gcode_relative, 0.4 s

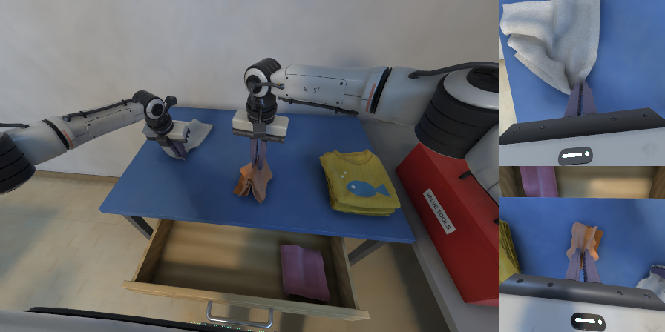R 530 22 892, 1 2 -100, 14 99 2, 9. L 639 318 798, 26 0 -96, 0 -100 0, 5. Base. Head 6 49. Camera 147 8 1318, 66 7 -75, 10 -99 0

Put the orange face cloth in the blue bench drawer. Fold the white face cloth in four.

T1 G91 G1 X-30.8 Y-2.1 Z28.8 A2.4 B-0.4 C2.0 S4.2
T2 G91 G1 X-0.1 Y4.5 Z0.0 A0.0 B0.0 C0.0 S6.8
